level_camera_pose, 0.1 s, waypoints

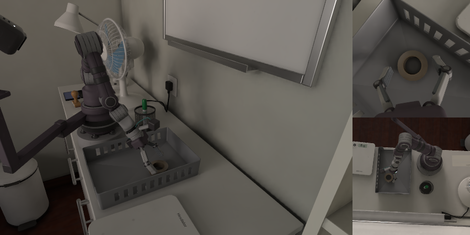R -47 439 563, 56 82 -9, -16 0 -99, 75. Camera 475, 1 45 89, 100 -2 0
R488610391556582491484500401075

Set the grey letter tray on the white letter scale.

R492590393545587478455500411036
